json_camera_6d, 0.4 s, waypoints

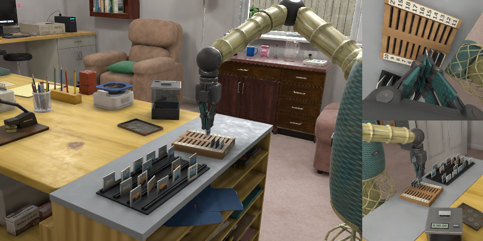R 96 11 1329, 0 95 31, 92 12 -38, 2. Camera 550, 3 -95 -32
{"arm": {"position": [0.096, 0.011, 1.329], "rotation": [0.399, -0.289, 0.870, 0.917, 0.124, -0.380], "gripper": 0.002}}

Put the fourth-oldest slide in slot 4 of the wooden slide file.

{"arm": {"position": [0.096, 0.022, 1.333], "rotation": [0.399, -0.289, 0.870, 0.917, 0.125, -0.379], "gripper": 0.000}}
